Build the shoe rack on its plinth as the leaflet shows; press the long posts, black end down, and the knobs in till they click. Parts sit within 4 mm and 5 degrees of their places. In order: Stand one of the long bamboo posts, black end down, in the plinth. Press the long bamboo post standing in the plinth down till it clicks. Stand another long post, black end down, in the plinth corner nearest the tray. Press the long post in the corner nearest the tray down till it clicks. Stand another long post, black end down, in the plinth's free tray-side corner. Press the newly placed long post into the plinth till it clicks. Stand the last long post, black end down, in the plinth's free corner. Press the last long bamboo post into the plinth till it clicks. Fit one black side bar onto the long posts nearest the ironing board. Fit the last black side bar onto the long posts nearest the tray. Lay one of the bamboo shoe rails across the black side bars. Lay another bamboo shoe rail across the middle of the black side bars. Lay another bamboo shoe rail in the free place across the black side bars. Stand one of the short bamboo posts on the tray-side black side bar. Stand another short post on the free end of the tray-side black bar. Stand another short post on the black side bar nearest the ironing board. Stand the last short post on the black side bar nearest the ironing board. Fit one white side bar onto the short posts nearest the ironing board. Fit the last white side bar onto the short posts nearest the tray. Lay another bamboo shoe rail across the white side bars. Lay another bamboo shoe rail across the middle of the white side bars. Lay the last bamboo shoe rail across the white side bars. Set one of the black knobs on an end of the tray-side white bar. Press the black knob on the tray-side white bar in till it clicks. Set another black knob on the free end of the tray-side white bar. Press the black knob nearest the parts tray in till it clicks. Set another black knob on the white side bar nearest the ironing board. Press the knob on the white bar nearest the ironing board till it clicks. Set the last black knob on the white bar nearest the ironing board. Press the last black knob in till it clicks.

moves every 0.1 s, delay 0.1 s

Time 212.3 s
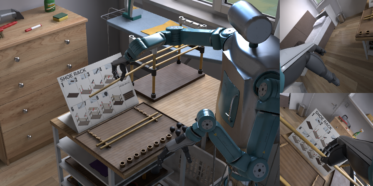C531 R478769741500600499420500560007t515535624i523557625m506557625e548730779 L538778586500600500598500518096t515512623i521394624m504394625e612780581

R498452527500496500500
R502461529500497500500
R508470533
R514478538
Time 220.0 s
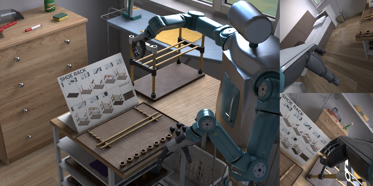C531 R502760773501600500427500569019t514530624i523564626m507564625e575722806 L538778586500600500598500518096t515512623i521394624m504394625e612780581

R489543456
R489542456
R490543455
R491542455500501501500
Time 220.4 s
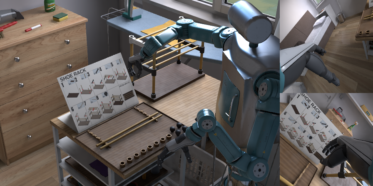C531 R497779754501600501427500568019t514530624i523564626m507564625e562730796 L538778586500600500598500518096t515512623i521394624m504394625e612780581

R491542455
R492542455499501500500e478522462
R492541454499502500500
R493541456500502501500
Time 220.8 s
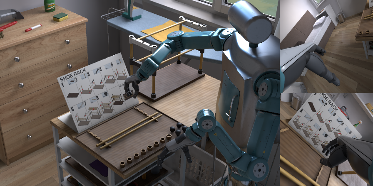C531 R493797734501600500428500570019t514530624i523564626m507564625e551740780 L538778586500600500598500518096t515512623i521394624m504394625e612780581

R494542459500502501500
R495539467
R497535476500501500500
R498527486e499510480
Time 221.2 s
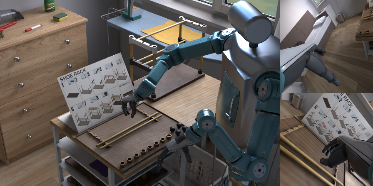C531 R491815718501600500430500572019t514530624i523564626m507564625e546751762 L538778586500600500598500518096t515512623i521394624m504394625e612780581

R499519493
R499510497
hold
R500501500
